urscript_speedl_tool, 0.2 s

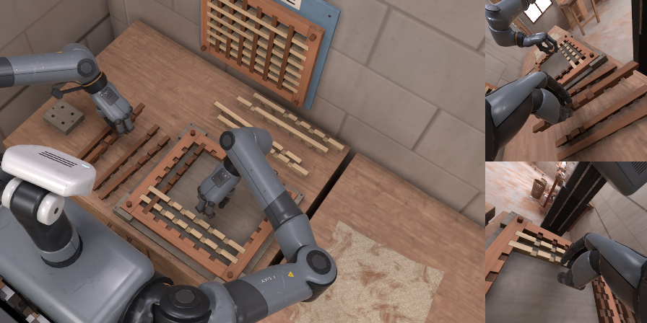R 22 1324 600, -4 100 -5, -79 -6 -61, 18, tips 17 30 123, 25 64 124, 6 64 124, -13 40 65. L -249 1303 814, 1 100 0, -82 1 57, 7, tips 16 -36 123, 25 -60 125, 6 -61 124, -13 -41 58. Base. Camera 2264, 6 87 49, 100 -7 0

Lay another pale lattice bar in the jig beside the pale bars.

speedl(in_tool([-0.019, -0.082, -0.006, -0.02, -0.06, 0.71]), a=5) # right
rq_move(208) # right
set_thumb([0.000, 0.000, 0.000]) # right
set_index([0.000, 0.000, 0.000]) # right
set_middle([0.000, 0.000, 0.000]) # right
set_ring([0.001, -0.001, 0.005]) # right
speedl(in_tool([-0.023, -0.234, 0.002, -0.13, -0.01, 0.01]), a=5) # left
rq_move(255) # left
set_thumb([0.000, 0.000, 0.000]) # left
set_index([0.000, 0.000, 0.000]) # left
set_middle([0.000, 0.000, 0.000]) # left
set_ring([0.000, 0.000, 0.000]) # left
set_base([0.000, 0.000, 0.00])
